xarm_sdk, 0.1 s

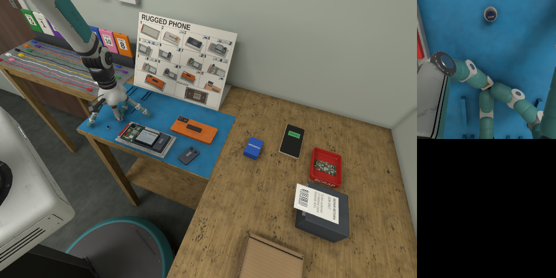R 428 287 3, 0 0 -100, 49 87 0, 10, tips 0 -13 133, 111 -36 131, 8 10 134, -8 11 134, -110 -36 132. Base. Camera 235 -355 604, 47 40 -79, 69 -72 4
arm.set_servo_cartesian([428.0, 287.2, 2.9, -179.8, 0.0, 150.7])
arm.set_gripper_position(55)
arm.move_thumb(0.0, -12.9, 132.9)
arm.move_index(110.6, -35.7, 131.3)
arm.move_middle(7.7, 10.4, 133.6)
arm.move_ring(-7.9, 11.0, 133.5)
arm.move_little(-109.8, -36.1, 131.8)
base.move(0.0, 0.0, 0.0)

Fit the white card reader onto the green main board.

arm.set_servo_cartesian([428.0, 287.9, 8.3, -179.8, 0.0, 150.7])
arm.set_gripper_position(0)
arm.move_thumb(0.0, -11.5, 131.9)
arm.move_index(106.2, -34.5, 134.6)
arm.move_middle(6.3, 7.7, 131.5)
arm.move_ring(-6.8, 9.5, 131.9)
arm.move_little(-107.1, -34.7, 134.1)
base.move(0.0, 0.1, 0.0)
